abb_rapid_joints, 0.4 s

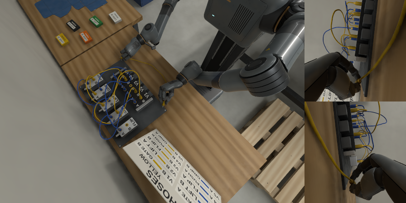R joints -13 48 -22 115 -35 -35 35, 550 -329 36, 59 -50 -63, 79 50 35, 0, tips 15 36 123, 25 59 125, 6 44 70, -13 40 62. L joints 95 33 -134 116 4 -88 104, 546 60 38, 62 46 -64, -76 54 -36, 0, tips 14 -36 122, 24 -57 124, 6 -44 68, -13 -40 60. Torso joints 631. Base. Camera 729 240 754, -18 -29 -94, -78 62 -5
T_ROB_R: MoveAbsJ [-12.6,48.2,-21.9,114.5,-35.2,-34.9,34.6], vmax, fine, tool0;
T_ROB_R: g_MoveTo 0.0;
T_ROB_R: Set_thumb [15.5,36.4,123.1];
T_ROB_R: Set_index [24.6,58.9,124.5];
T_ROB_R: Set_middle [5.6,43.6,69.6];
T_ROB_R: Set_ring [-13.2,40.4,61.5];
T_ROB_L: MoveAbsJ [95.4,32.6,-134.2,116.4,4.0,-88.1,104.0], vmax, fine, tool0;
T_ROB_L: g_MoveTo 0.0;
T_ROB_L: Set_thumb [14.5,-36.3,122.2];
T_ROB_L: Set_index [24.4,-57.0,124.0];
T_ROB_L: Set_middle [5.6,-43.9,68.1];
T_ROB_L: Set_ring [-13.3,-40.4,60.1];
Set_torso [630.8];
Set_base [0.0,0.0,0.0];

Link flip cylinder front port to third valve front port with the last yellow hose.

T_ROB_R: MoveAbsJ [-21.0,48.6,-16.6,126.9,-28.4,-42.1,37.9], vmax, fine, tool0;
T_ROB_R: Set_thumb [18.5,44.4,121.0];
T_ROB_R: Set_index [23.6,50.1,121.5];
T_ROB_R: Set_middle [5.6,43.6,64.9];
T_ROB_R: Set_ring [-13.3,41.4,57.0];
T_ROB_L: MoveAbsJ [90.5,40.2,-126.0,127.1,3.7,-96.7,107.3], vmax, fine, tool0;
T_ROB_L: Set_thumb [20.4,-53.3,116.2];
T_ROB_L: Set_index [23.6,-38.8,115.9];
T_ROB_L: Set_middle [5.6,-43.9,65.1];
T_ROB_L: Set_ring [-13.3,-41.4,57.1];
